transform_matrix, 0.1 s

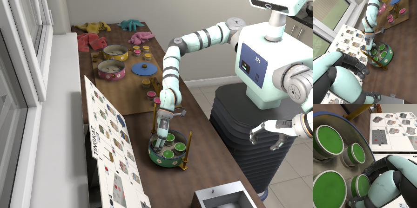R 556 143 46, 27 1 -96, 36 93 11, 38, tips 13 12 105, 18 62 105, 4 62 105. L 316 400 274, 6 -6 -100, -70 71 -9, 38, tips 13 -14 104, 18 -65 105, 4 -65 105. Base. Camera 781 778 796, -24 -74 -62, -96 27 5
right matrix: -0.892 0.361 0.271 0.556 0.377 0.926 0.008 0.143 -0.248 0.109 -0.963 0.046; gripper: 0.038; thumb: 0.013 0.012 0.105; index: 0.018 0.062 0.105; middle: 0.004 0.062 0.105
left matrix: -0.714 -0.698 0.059 0.316 -0.700 0.711 -0.063 0.400 0.002 -0.086 -0.996 0.274; gripper: 0.038; thumb: 0.013 -0.014 0.104; index: 0.018 -0.065 0.105; middle: 0.004 -0.065 0.105
base: 0.000 0.000 0.000

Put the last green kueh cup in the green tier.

right matrix: -0.892 0.361 0.271 0.557 0.377 0.926 0.007 0.144 -0.249 0.109 -0.963 0.046; gripper: 0.023; thumb: 0.014 0.024 0.103; index: 0.018 0.055 0.104; middle: 0.004 0.057 0.103
left matrix: -0.714 -0.698 0.059 0.316 -0.700 0.711 -0.062 0.399 0.002 -0.085 -0.996 0.274
